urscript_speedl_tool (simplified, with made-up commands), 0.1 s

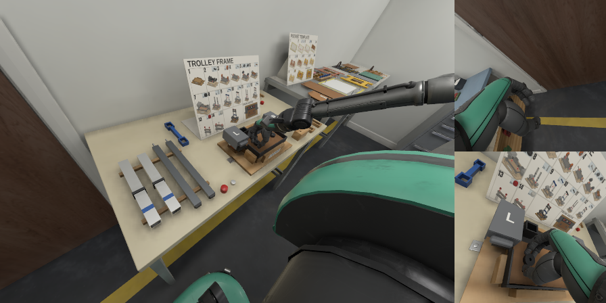R 181 373 451, 0 100 0, -39 0 92, 18, tips 14 32 124, 24 65 125, 6 66 125, -10 41 58, -21 41 53. L -565 270 -199, 0 100 0, 92 0 -38, 31, tips 15 -24 125, 24 -70 125, 6 -70 125, -10 -40 66, -21 -39 60. Base. Head -42 34. Camera 1199, 11 69 71, 99 -16 0

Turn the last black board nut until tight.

right: speedl(in_tool([0.011, 0.003, 0.007, -0.08, 0.02, 1.49]), a=5)
right: rq_move(246)
right: set_thumb([0.000, -0.042, 0.012])
right: set_index([0.003, 0.021, 0.001])
right: set_middle([-0.004, 0.021, -0.001])
right: set_ring([0.000, 0.000, 0.000])
right: set_little([0.002, 0.008, -0.013])
left: speedl(in_tool([0.000, 0.000, 0.000, 0.00, 0.00, 0.00]), a=5)
left: rq_move(173)
left: set_thumb([0.000, 0.000, 0.000])
left: set_index([0.000, 0.000, 0.000])
left: set_middle([0.000, 0.000, 0.000])
left: set_ring([0.000, 0.000, 0.000])
left: set_little([0.000, 0.000, 0.000])
set_base([0.000, 0.000, 0.00])
set_head([0.00, 0.00])
